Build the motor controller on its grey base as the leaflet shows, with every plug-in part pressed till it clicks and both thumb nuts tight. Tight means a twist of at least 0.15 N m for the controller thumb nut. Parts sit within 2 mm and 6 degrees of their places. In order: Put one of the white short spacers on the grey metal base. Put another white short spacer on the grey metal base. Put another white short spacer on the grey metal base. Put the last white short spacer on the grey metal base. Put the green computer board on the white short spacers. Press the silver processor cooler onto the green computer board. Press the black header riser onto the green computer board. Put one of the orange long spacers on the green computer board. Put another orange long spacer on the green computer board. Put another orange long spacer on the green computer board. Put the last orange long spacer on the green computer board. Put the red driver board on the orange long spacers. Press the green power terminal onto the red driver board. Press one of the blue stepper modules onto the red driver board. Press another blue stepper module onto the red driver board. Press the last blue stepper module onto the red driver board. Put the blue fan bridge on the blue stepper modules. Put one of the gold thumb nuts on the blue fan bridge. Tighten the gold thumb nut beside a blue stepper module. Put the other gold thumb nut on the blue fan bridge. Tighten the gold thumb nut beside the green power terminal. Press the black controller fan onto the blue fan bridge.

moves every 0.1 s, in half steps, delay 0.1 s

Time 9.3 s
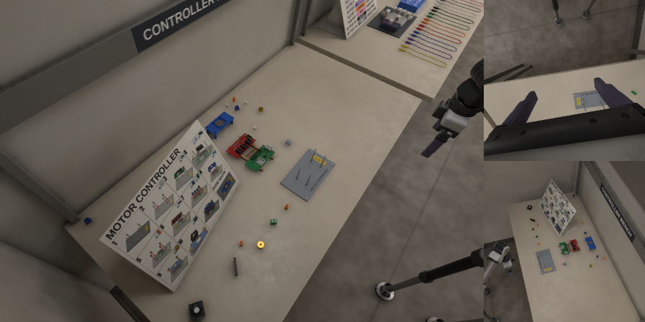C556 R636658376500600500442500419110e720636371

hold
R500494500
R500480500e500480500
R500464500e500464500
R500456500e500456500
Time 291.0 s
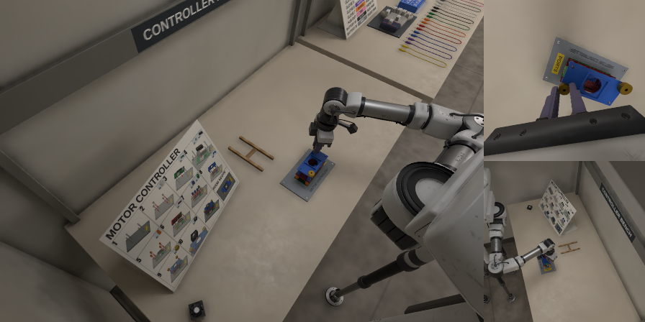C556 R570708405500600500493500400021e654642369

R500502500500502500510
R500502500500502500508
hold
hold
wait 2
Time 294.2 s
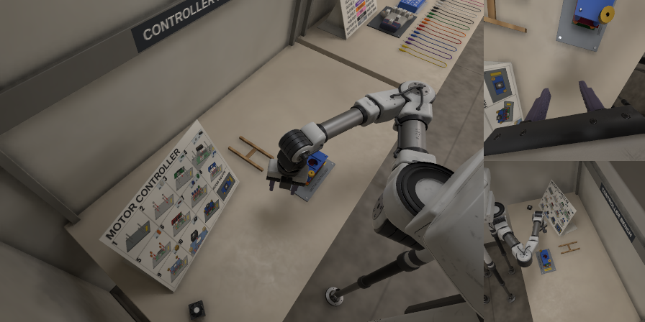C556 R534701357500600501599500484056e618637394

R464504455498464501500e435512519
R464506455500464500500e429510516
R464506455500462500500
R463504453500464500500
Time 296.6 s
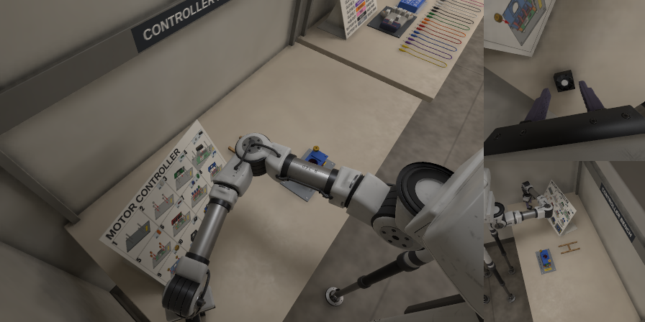C556 R472719274500600500596500530056e511652357

hold
hold
hold
R500522500
R500542503502498499500
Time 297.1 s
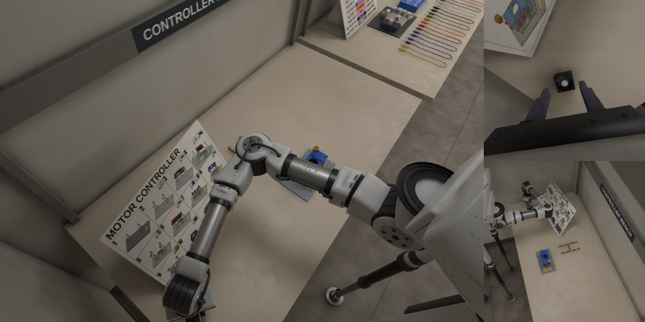C556 R472719275499600500596501530056e511652358

R500544503
R500532500
R502518499
hold
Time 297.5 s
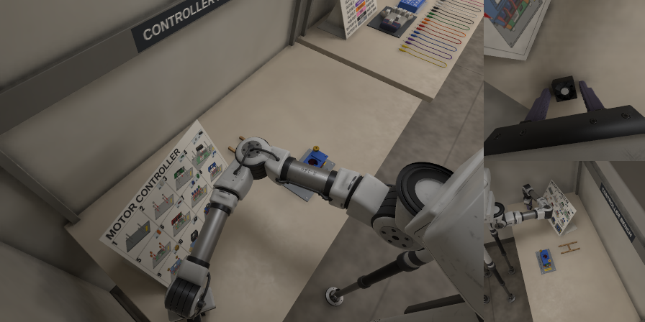C556 R472727275500600500595500530056e511655357

hold
R500500500500500500460
R500500500500500500460
R500500500500500500460
hold
R500500500500500500460
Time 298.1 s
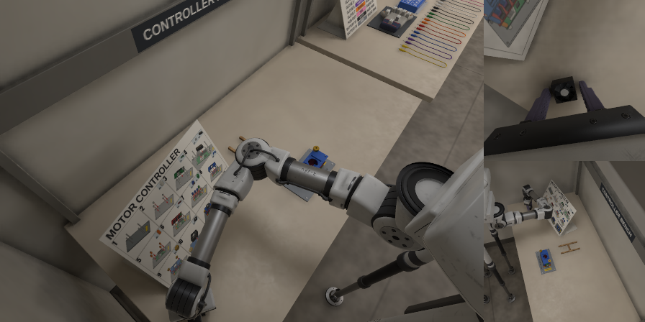C556 R472728275500600500595500530050e511656356

R500500500500500500460
hold
hold
R501472502
R506446510500498500500
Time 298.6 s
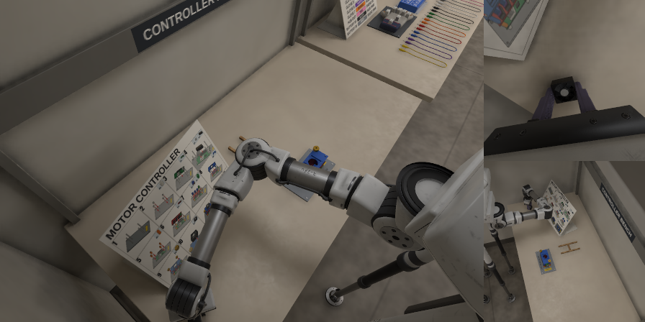C556 R473727275500600500595500530039e511656356

R523436536500494500500
R541442563500490500500e543474563
R551456578500488500500
R557474585500488500500
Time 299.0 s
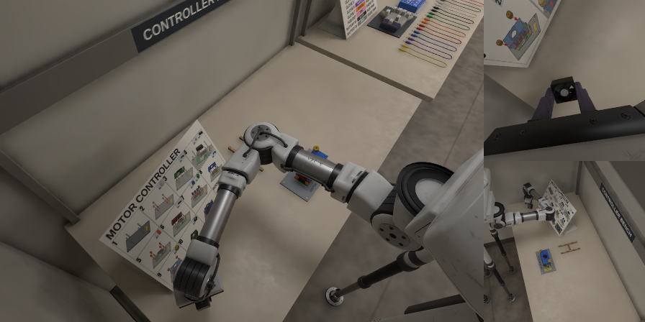C556 R477715282499600500594501534039e516650365

R560482588502490499500
R561484590500490497500
R561486590500488497500
R561486590500488500500
